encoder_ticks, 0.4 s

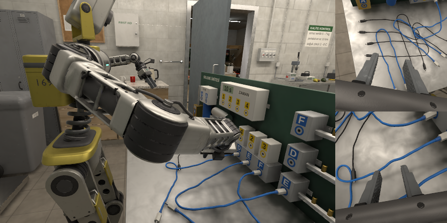R joints 64 51 -86 88 -71 45 -58, 488 -149 93, 14 64 -75, 98 -21 0, 36. L joints 99 115 -90 128 -80 64 -13, 337 406 286, 53 -24 -81, -41 -91 0, 46. Torso joints 473. Base. Camera 198 -696 445, 20 94 -29, 98 -20 1
2771,2625,1075,3047,1242,2561,1388,36,3169,3353,1029,3499,1134,2773,1905,46,473,0,0,2048

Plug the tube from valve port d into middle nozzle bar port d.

2760,2596,1114,2952,1340,2812,1042,39,3169,3353,1030,3500,1134,2773,1906,46,474,0,0,2048
